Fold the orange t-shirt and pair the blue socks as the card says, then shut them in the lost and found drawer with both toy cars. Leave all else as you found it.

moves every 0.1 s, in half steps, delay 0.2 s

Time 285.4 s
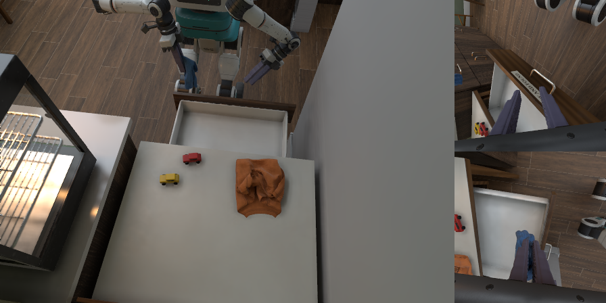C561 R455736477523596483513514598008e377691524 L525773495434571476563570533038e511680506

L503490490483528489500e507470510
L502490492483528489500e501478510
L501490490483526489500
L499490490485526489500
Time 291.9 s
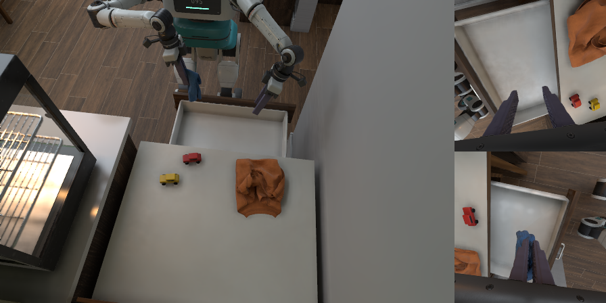C561 R460736459524596485508514599008e379691502 L530744433464593490481483403050e511665499

B505500502
B506500503
B508500503
B509500504
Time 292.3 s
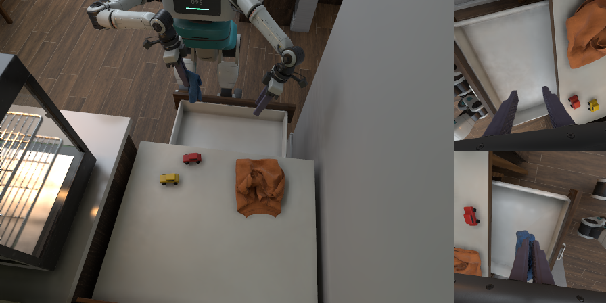C561 R460736457524596485508514599008e380691500 L530744432464593490481483403050e512665498

B509500504
B509500505
B510500505
B511500505
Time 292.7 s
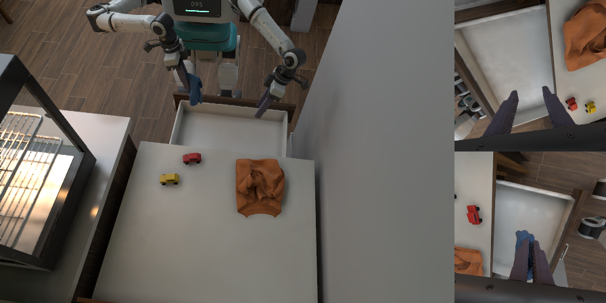C561 R461736454524596485506514599008e380691496 L532744429464593490482483403050e512665495

B510500504
B510500504
B510500505
B509500505
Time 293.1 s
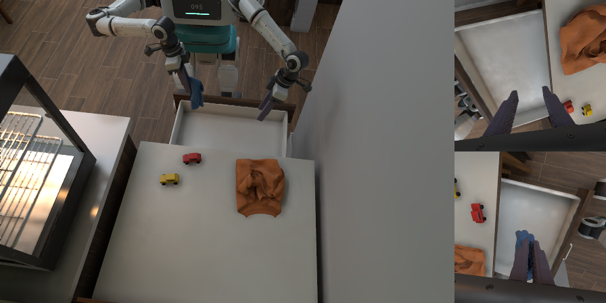C561 R463736449524596485505514599008e381691490 L533744425464593489484483403050e513665491

B508500504
B508500503
B507500503
B506500503
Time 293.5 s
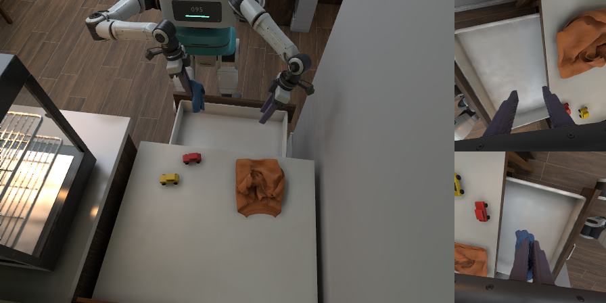C561 R464736445524596486504514599008e382691485 L535744422464593489485483403050e514665487

B504500502
B503500501
hold
hold
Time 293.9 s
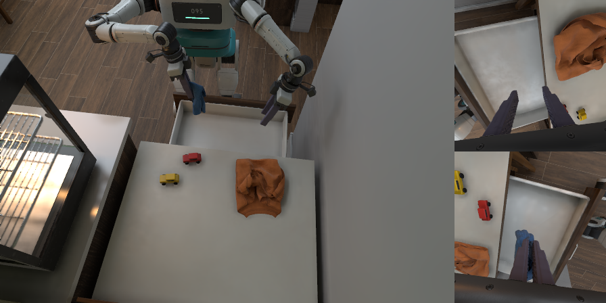C561 R465736442524596486503514599008e383691481 L536744420465593489486483403050e514665485

B501500501
B503500502
B504500502
B505500502
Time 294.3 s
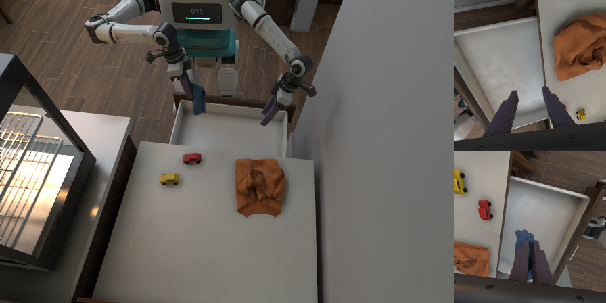C561 R465736442524596486503514599008e383691481 L536744420465593489486483403050e515665485

B507500503
B508500504
B508501504
B509501504
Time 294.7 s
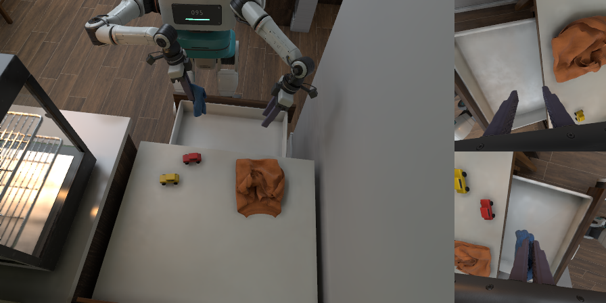C561 R466736439524596486502514599008e383691476 L538744418465593488487483402050e515665482

B510500504
B510499505
B510500505
B510500505
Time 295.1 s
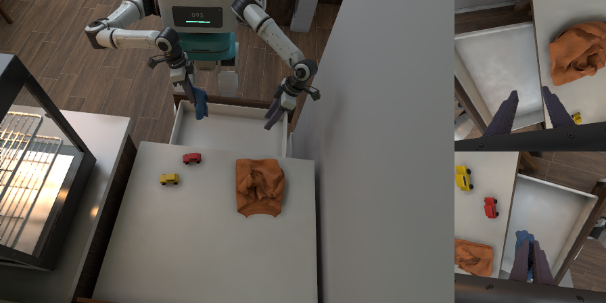C561 R468736435525596486501514599008e384691473 L539744415465593488488483402050e516665479

L500500500 B510500504
B510500504
B509500504
B508500504
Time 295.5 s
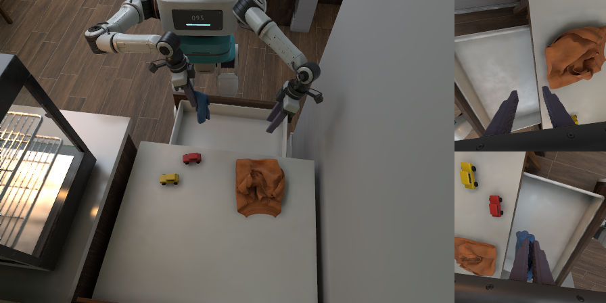C561 R470736431525596487499514599008e386691467 L541744412465593487489483402050e517665476

B508500504
B507500503
B505500502
B504500502
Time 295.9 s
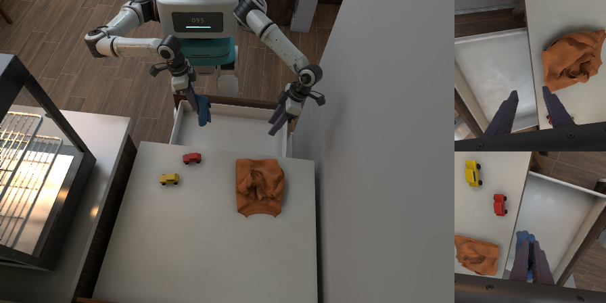C561 R471736427525596487498514599008e387691461 L543744408465593487491483402050e518665472

hold
hold
B501500501
B504500502
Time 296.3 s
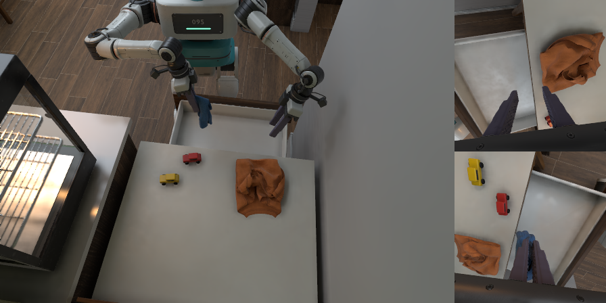C561 R472736425525596487498514599008e387691460 L544744407465593487491483402050e519665471

B507500503
B508500503
B508500503
B506500503
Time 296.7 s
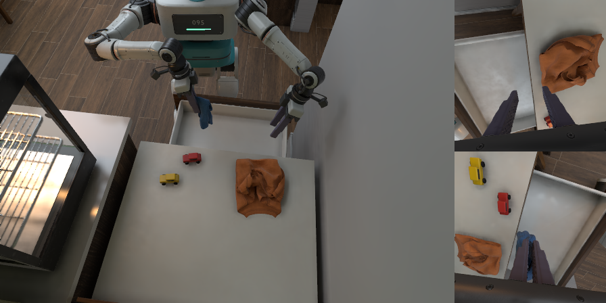C561 R473736423525596487497514599008e388691457 L545744406465593486492483402050e519665469

hold
hold
hold
hold
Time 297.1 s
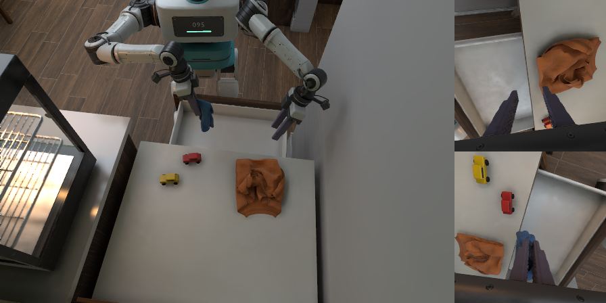C561 R474736421525596488496514599008e388691455 L546744404465593486492483402050e520665468

hold
hold
hold
hold
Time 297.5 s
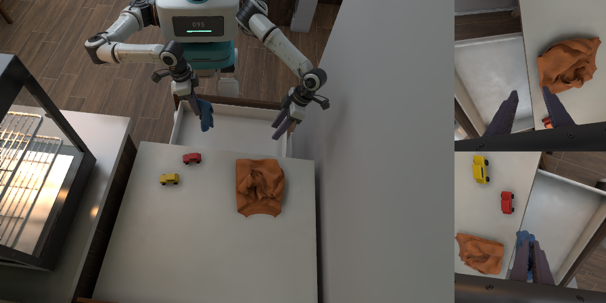C561 R474736421525596487496514599008e388691455 L546744404465593486492483402050e520665468

hold
hold
E497510
E492530
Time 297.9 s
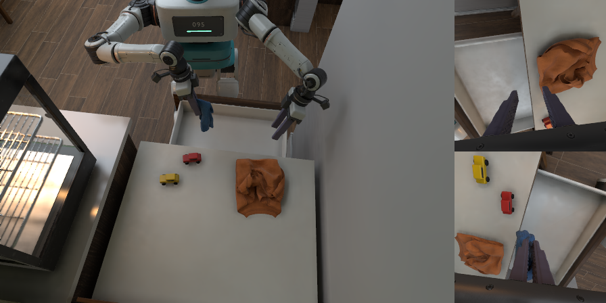C561 R474736421525596487496514599008e388691455 L546744404465593486492483402050e520665468

E488546
E489546
hold
hold
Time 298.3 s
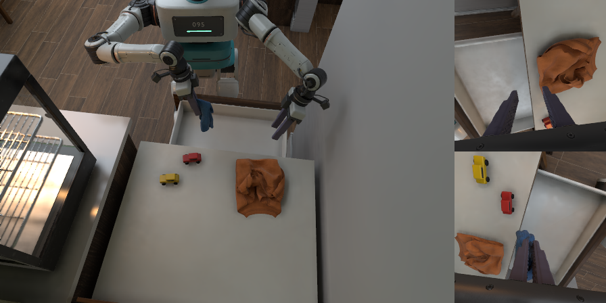C561 R474736421525596487496514599008e388691455 L546744404465593486492483402050e520665468

hold
hold
hold
hold
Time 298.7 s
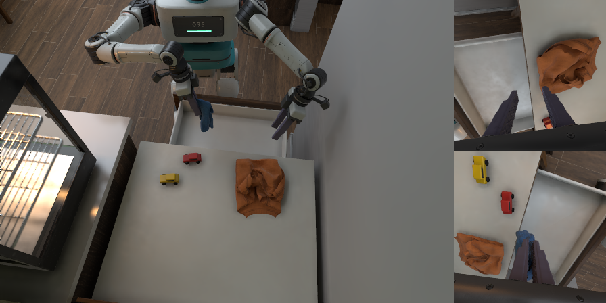C561 R474736421525596487496514599008e388691455 L546744404465593486492483402050e520665468

hold
R496512511500502500500
R491528525500506502500
R485544534499510504500
R484552540499512504500
R485558538499512504500
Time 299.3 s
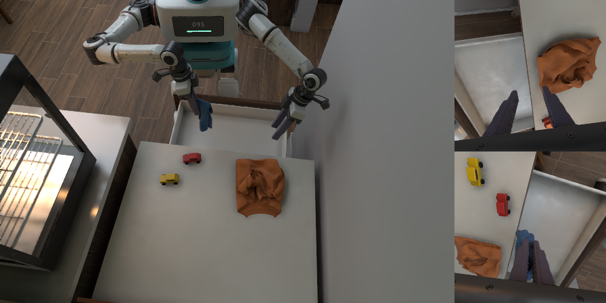C561 R472740425524596486499514599008e387693455 L546744404465593486492483402050e520665468

R485562534499512504500
R488562530499510504500
R487564526499506504500
R490566522
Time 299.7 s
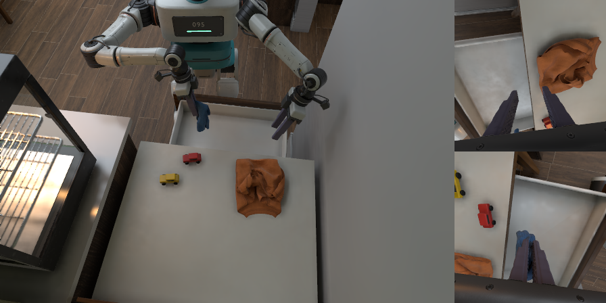C561 R469753433520597483508516598008e382697456 L546744404465593486492483402050e520665468

R490570522500502502500
R490570519499502504500
R493570515
R494572511500502502500
